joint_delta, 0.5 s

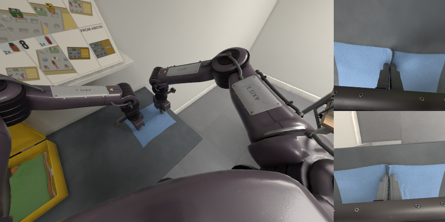R joints 96 13 -123 69 -62 16 31, 569 -106 14, 0 0 -100, -89 -45 0, 3. L joints 100 14 -123 89 -59 10 102, 488 59 13, 0 0 -100, 89 46 0, 2. Torso joints 656. Base. Head -15 52. Camera 129 -20 600, 59 -16 -79, -26 -97 0

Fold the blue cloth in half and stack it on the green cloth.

R534514506537486505514503 L528511517528479512502503 T499 B500500500 E501500
